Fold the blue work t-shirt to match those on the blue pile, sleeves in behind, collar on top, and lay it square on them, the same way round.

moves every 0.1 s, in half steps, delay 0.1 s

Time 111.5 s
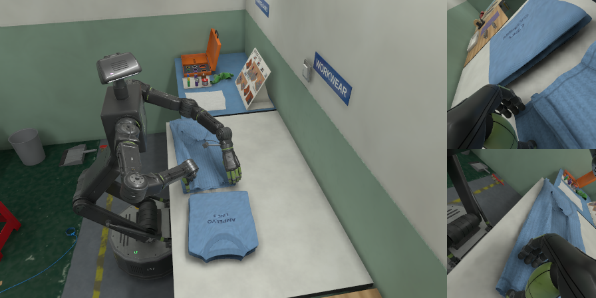C538 R442787549500600500478500597052t515513624i521581625m504580626r487580622l472583609e406714472 L496786560507600502478500597051t515486624i521420625m504420625r488419621l473417609e440732641

R499508502 L499508502
R499506502m500501500 L499504502502500501500
hold
Rt500501500 Li500499501
Rm500502501 L498504504i500498501
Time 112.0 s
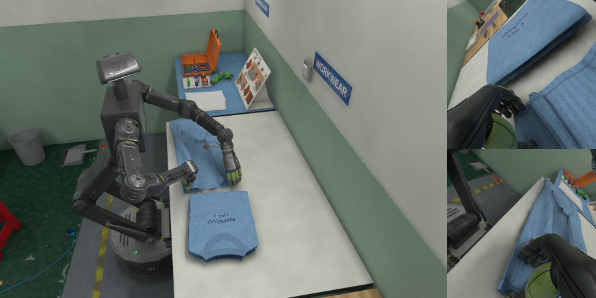C538 R442788549501600500478500597052t515513624i521580625m504579625r487580622l472583609e407714472 L496787560507600501478500597051t515487624i521421625m504420625r488419621l473417609e440733640

R499504502t500505500i500495501m500496501r500495500l500495500 Lt500495500i500504500m500505500r500505500l500506500
R498502504 L497502505i500505500
Rt500505500i500495500m500495500r500495500l500495500 Lt500495500r500505500l500506500e501494503
R498504504t500505500i500494500m500495500r500494500l500495500 L498502508t500496500i500505500m500505500r500505500l500506500
Ri500494500m500495500r500494500l500495500 L498502508t500496500i500505500r500505500l500506500
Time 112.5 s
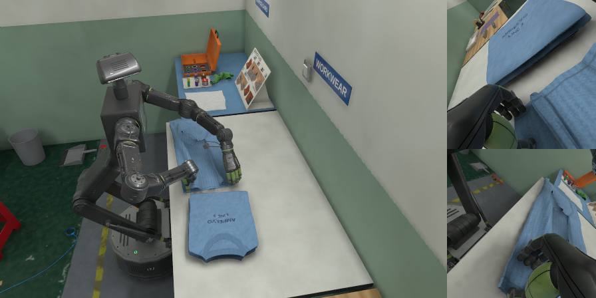C538 R442788550500600500478500597044t515517624i521576626m504576625r487575622l472577609e407714472 L496786561507600501478500597043t515483624i521425625m504424625r488424621l473424609e440732641

R498504504t500504500i500494500m500495500r500494500l500495500 L498502508t500496500i500505500m500504500r500505500l500505500
R498504504t500504500i500493500m500495500r500494500l500495500 L498504508t500495500i500505500m500504500r500505500l500505500
Rt500505500i500493500m500495500r500494500l500495500 L498504508t500495500i500506500m500504500r500505500l500505500
R497504501t500505500i500493500m500495500r500494500l500495500 L497502507t500495500i500506500m500504500r500505500l500505500
R496504503t500505500i500492499m500495500r500494500l500495500 L498502508t500495500i500506500m500504501r500505500l500505500
